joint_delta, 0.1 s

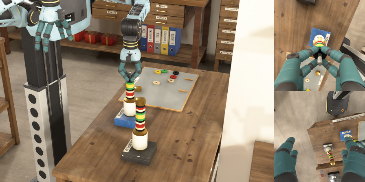R joints 171 81 -138 115 -67 115 124, 343 -378 452, 0 0 -100, 0 100 0, 112, tips 19 -66 131, 19 66 131, -19 66 131, -19 -66 131. L joints 91 1 -98 74 93 -80 98, 469 -75 220, 1 -4 -100, -90 -44 0, 4, tips 20 11 129, 19 -10 129, -19 -9 129, -19 11 130. Torso joints 871. Base. Camera 1265 -1345 953, -45 76 -47, 85 52 1

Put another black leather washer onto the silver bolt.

Rt500500500i500500500m500500500r500500500 L500500501499500499497496t499489495i500518491m500517491r500482491 B500500500
